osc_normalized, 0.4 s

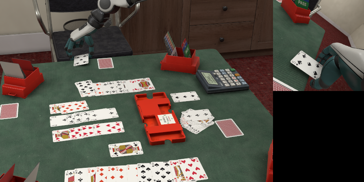R 1028 -541 5, 3 0 -100, 100 -4 3, 53, tips 15 13 124, 23 82 125, 6 81 125, -10 40 66. Camera 1093 1008 735, -16 -85 -50, -98 19 0

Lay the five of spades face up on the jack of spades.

[0.000, 0.000, 0.000, 0.000, 0.000, 0.000, -0.09, 0.000, -0.021, 0.000, 0.000, -0.037, 0.000, 0.000, 0.023, 0.000, 0.000, 0.000, 0.000]
